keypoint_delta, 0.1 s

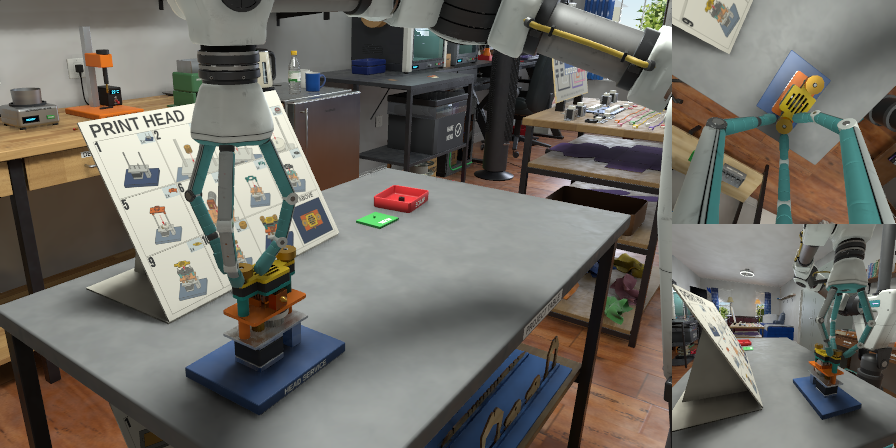R -104 271 594, 0 100 0, 85 0 -53, 29, tips 0 -20 199, 19 11 199, -18 11 199. Base. Camera 415, 0 34 94, 100 0 0

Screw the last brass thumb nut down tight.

R500500500489500468512500532t500499500i501500501m500500500 B500500500
